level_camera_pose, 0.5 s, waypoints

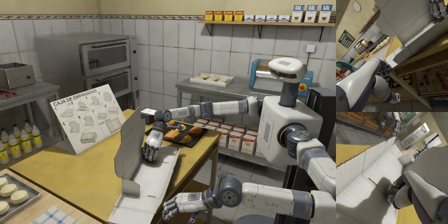R -73 670 1014, -23 97 -7, -17 -11 -98, 0, tips 14 35 123, 22 47 125, 5 47 125, -12 47 121, -27 48 109. L 42 657 635, -30 95 7, 93 31 -20, 70, tips 15 -4 124, 21 -89 125, 4 -90 125, -13 -90 121, -28 -91 108. Base. Camera 1568, 0 38 93, 100 -1 0
R482667504477597493483489402000t500500500i500500500m500500500r500500500l500500500 L510664409470595507593531480070t500500500i500500500m500500500r500500500l500500500 B500500500

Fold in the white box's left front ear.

R482671504478597494482490402000t503525489i496485493m500493496r501497499 L509664416470595507593531480070i501501500m500499500
